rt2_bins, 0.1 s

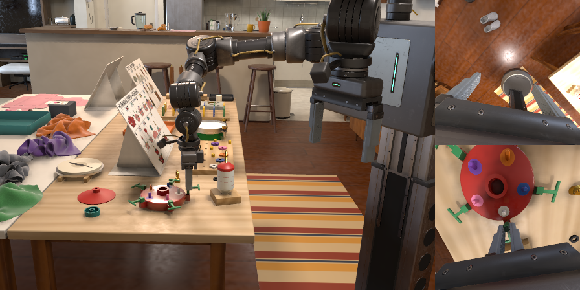R 512 -322 57, 0 0 -100, -45 -89 0, 12. L 544 295 369, 0 0 -100, 0 -100 0, 110. Base. Camera 1104 793 597, -50 -81 -31, -85 52 2

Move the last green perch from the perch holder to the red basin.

0 128 128 127 128 128 128 255 128 128 128 128 128 128 0 128 128 128
